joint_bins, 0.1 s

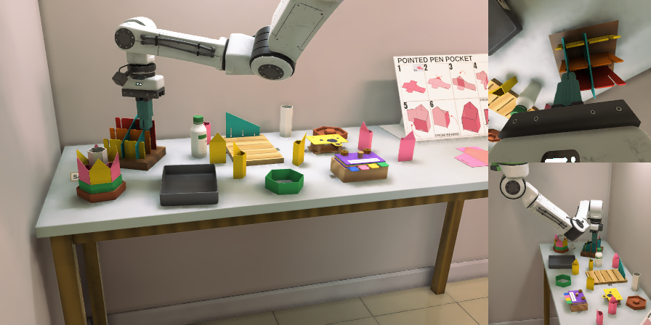R joints -139 -49 107 84 47 -99 97, 895 -55 98, 0 0 -100, 90 45 0, 1. Torso joints 441. Base. Camera -3 646 443, 58 -72 -38, -77 -63 1

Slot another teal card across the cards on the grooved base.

128 128 128 127 128 129 128 1 128 128 128 128
